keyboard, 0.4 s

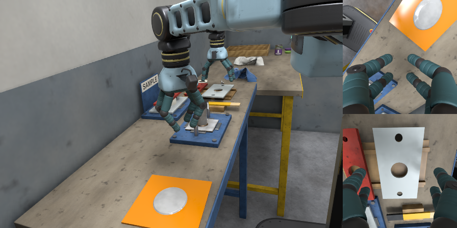R 179 296 1131, 0 100 0, 89 0 -45, 111, tips 19 -64 131, 19 63 131, -19 63 131, -19 -63 131. L 1 244 561, 1 100 0, -95 1 -32, 23, tips 19 20 131, 19 -20 131, -19 -20 131, -19 20 131. Base. Camera 378, -4 37 93, 100 10 0

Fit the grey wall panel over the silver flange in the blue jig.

R> a1 f19 s1 x1
